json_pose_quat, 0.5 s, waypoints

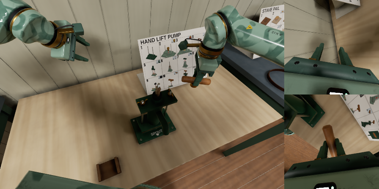R 536 -145 220, 0 0 -100, 100 -2 0, 25. L 543 300 299, 63 -14 -76, -77 -2 -63, 50. Base. Head 9 52. Camera 150 12 583, 61 10 -79, 16 -99 0
{"right": {"position": [0.536, -0.145, 0.220], "rotation": [0.000, 0.713, 0.701, -0.003], "gripper": 0.025}, "left": {"position": [0.543, 0.300, 0.299], "rotation": [0.188, -0.654, 0.674, -0.287], "gripper": 0.050}, "base": [0.000, 0.000, 0.000], "head": [0.158, 0.908]}

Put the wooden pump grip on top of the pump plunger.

{"right": {"position": [0.458, -0.049, 0.341], "rotation": [0.002, 0.586, 0.811, -0.003], "gripper": 0.000}, "left": {"position": [0.542, 0.300, 0.300]}}
